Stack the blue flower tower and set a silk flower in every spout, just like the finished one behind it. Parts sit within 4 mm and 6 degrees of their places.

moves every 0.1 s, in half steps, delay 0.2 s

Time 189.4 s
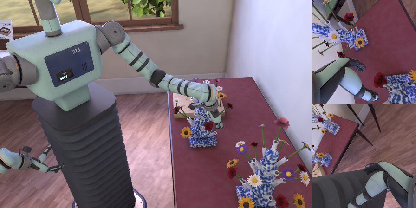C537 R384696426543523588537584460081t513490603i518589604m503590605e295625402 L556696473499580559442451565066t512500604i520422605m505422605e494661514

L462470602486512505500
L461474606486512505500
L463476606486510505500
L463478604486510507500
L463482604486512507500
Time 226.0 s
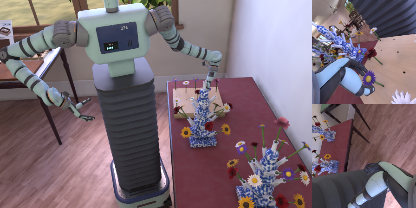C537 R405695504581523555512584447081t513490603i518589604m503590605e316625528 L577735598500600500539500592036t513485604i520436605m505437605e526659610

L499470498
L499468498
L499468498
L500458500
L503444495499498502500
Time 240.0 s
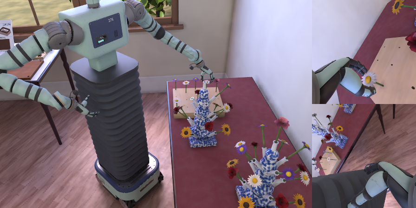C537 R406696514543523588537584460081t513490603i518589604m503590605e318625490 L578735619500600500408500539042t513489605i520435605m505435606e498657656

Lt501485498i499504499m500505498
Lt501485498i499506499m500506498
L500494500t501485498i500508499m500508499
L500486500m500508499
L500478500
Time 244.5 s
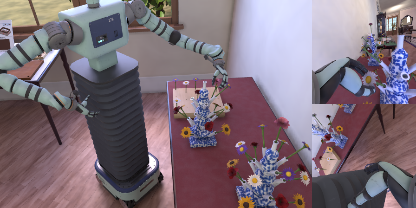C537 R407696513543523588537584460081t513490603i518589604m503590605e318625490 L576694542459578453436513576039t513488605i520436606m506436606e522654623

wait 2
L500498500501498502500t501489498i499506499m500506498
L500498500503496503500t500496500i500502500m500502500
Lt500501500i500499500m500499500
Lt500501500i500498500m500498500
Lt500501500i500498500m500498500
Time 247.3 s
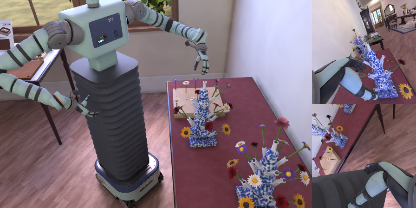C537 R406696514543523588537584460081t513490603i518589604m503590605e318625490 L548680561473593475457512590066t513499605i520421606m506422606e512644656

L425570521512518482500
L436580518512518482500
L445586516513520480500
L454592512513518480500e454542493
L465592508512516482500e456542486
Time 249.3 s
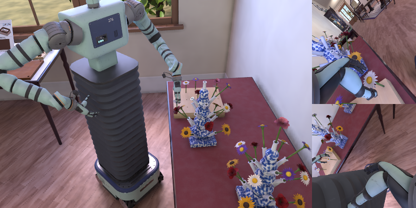C537 R406696513543523588537584460081t513490603i518589604m503590605e318625490 L522735569500600500488500599054t513494605i520427606m506428606e491663652

Lt500495500i500503500m500503500
Lt500503500i500501500m500498500
hold
Lt500499500i500501500m500503500
Lt500496500i500504500m500505500
Lt500496500
Lt500496500i500504500m500505500
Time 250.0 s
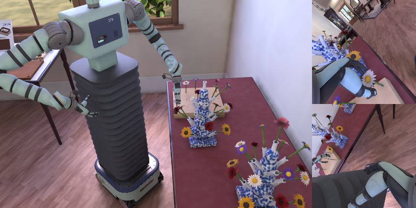C537 R406696513543523588537584460081t513490603i518589604m503590605e318625490 L522736569500600500488500599050t513491605i520429606m506430605e491664652

Lt500496500i500505500m500505500
Lt500501500m500499500
Li500505500m500499500
Lt500495499i500501499m500503499
Lt500488499i500503499m500506499
Lt501484497i499505499m500508498
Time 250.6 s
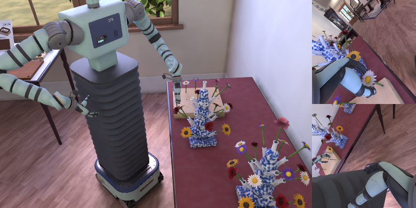C537 R406696513543523588537584460081t513490603i518589604m503590605e318625490 L522736569500600500488500599044t513491605i520435606m506433605e491664652

L500496500t501486498
L500490500t501486498i499507499m500508498
L500482500i500508499
L502476500
L502470500
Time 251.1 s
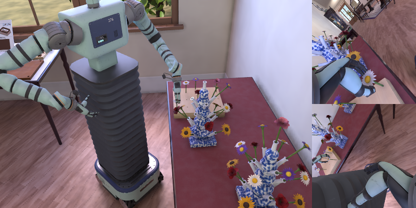C537 R406696513543523588537584460081t513490603i518589604m503590605e318625490 L522734569500600500488500599040t513487604i520434605m506435605e491663653

L500468500
L500466500e500492508
L502454500e504490511
L501438496502502500500e513484513
L499422485507506497500e530482503
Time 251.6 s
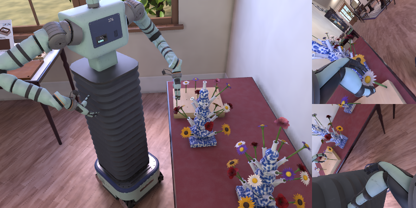C537 R406696513543523588537584460081t513490603i518589604m503590605e318625490 L522726569500600500488500599040t513488604i521435605m506435605e492660656

L498408473514510495500e548482487
L498402456516514492500e564484466
L498404446517514490500e575486444
L499410436518514492500e582486423
L497416427518514492500
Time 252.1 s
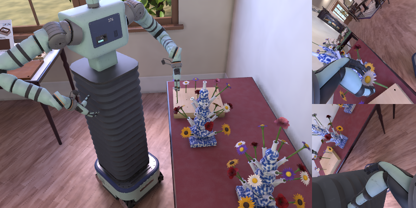C537 R406695514543523588537584460081t513490603i518589604m503590605e318625490 L521703562506599510496491599040t513488604i521435605m506435605e506656650

L496422421518514492500
L495430415518514492500
L495440408516516492500
L492450402516516492500
L493462398517514490500e521472359
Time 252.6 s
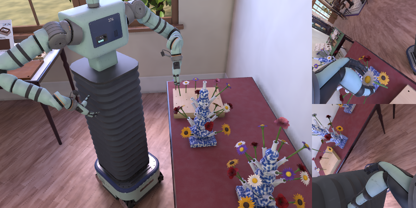C537 R407696513543523588537584460081t513490603i518589604m503590605e318625490 L521682542516595525507473596040t513488604i521435605m506435605e527650619

L494472394517514490500e501474363
L492484393516514492500e486472367
L494492394514514491500t502486498i498507499e472472374
L496502394514514491500
L498508395515514489500
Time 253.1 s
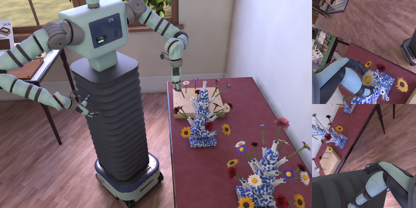C537 R407696513543523588537584460081t513490603i518589604m503590605e318625490 L521675513528588539517455588040t513488604i521435605m506435605e527641582

L502514394515516489500
L506520403512516491500
L513526445508512494500
L519530490503506495500
L517524508
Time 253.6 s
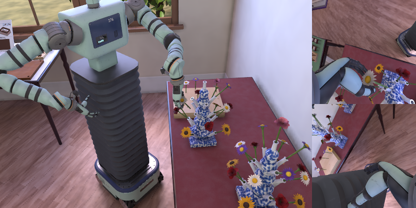C537 R406696513543522588537584461081t513490603i518589604m503590605e318625490 L523679485541577548524440576040t514488605i520435605m506436605e512631553

L510510511
L503502507
Lt499486497
hold
hold
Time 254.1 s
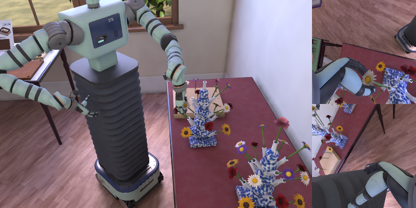C537 R407696513543523588537584460081t513490603i518589604m503590605e318625490 L525683486543576548524439575040t514488605i520435605m506436605e511632554

hold
hold
L503496507
L502496509
hold
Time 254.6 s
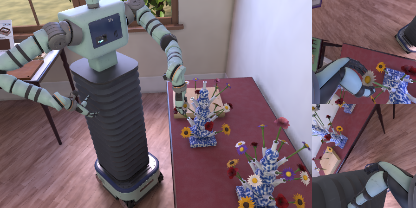C537 R406696513543522588537584460081t513490603i518589604m503590605e318625490 L525683486543576548524439576040t513488604i520435605m506436605e512632554

hold
L499498504
L501500504498502500500
L504506507
L507510512498502500500
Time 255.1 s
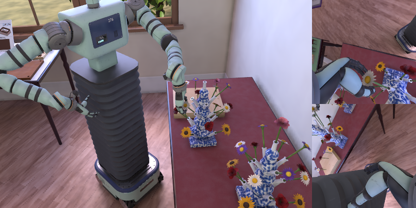C537 R406696513543522588537584460081t513490603i518589604m503590605e318625490 L525683486543577548524439576040t513488604i520435605m506436605e512633555

L509514514
L514522518498500501500
L518528521
L518526521
L514522520
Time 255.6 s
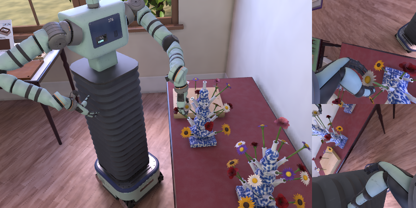C537 R406696513543522588537584460081t513490603i518589604m503590605e318625490 L528688489543577546525440576040t513488604i520435605m506436605e514635558

L509516514
L506510510
L504504507
hold
hold
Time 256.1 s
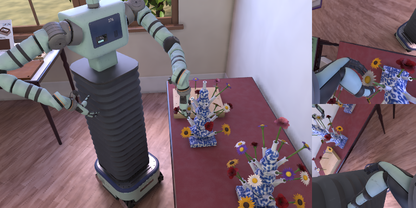C537 R406696513543522588537584460081t513490603i518589604m503590605e318625490 L531694493543577546525440576040t513488604i520435605m506436605e515639561

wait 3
L500498502
hold
L500496502
L500496502
hold
Lt501489499i500505500m500506499
L500498502499498498500t500496500i500502500m500502500
L500498502497496497500t500501500i500499500m500499500
L499496504t500501500m500499500
L501496504t500502500i500498500m500498500
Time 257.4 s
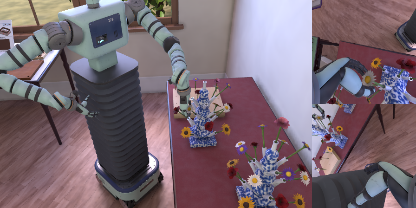C537 R406696513543522588537584460081t513490603i518589604m503590605e318625490 L531694492544577546524441577041t513489604i520435605m506435605e515639561

Lt500502500i500497500m500498500
Lt500505500i500494500m500494500
Lt500510500i500489500m500489500
Lm500490500
Lt500506500
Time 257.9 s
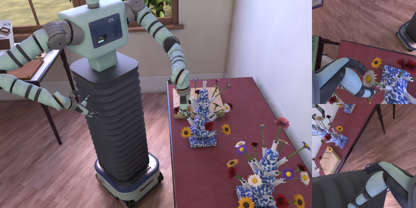C537 R406696513543522588537584460081t513490603i518589604m503590605e318625490 L531694493543578546523441578047t513491604i520431605m506432605e515639562

hold
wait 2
L500496502
L495486497
L488474491
L479458491500502502500
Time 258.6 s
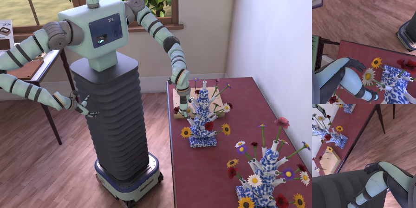C537 R406696513543522588537584460081t513490603i518589604m503590605e318625490 L531694492543577546523441578066t513500604i520422605m506422605e515638561

L475446500497504503500
L485442538496506507500
L500446580495508511500
L511458603493510513500
L515470610493510513500
